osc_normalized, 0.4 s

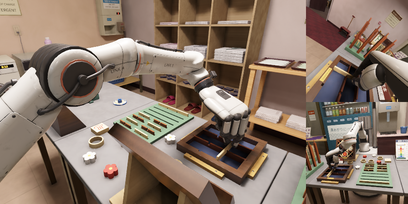R 768 -152 50, -1 -16 -99, -9 -98 16, 0, tips 22 55 176, 24 77 179, 9 65 89, -15 61 80, -31 60 72. Base. Camera 237 -324 416, 64 65 -40, 71 -71 -2

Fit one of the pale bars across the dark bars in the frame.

[0.002, -0.002, -0.028, 0.000, 0.000, 0.000, 1.00, 0.002, 0.048, -0.021, 0.002, -0.055, -0.023, 0.000, -0.006, 0.013, 0.002, -0.003, 0.009, 0.002, -0.006, 0.006, 0.000, 0.000, 0.000]
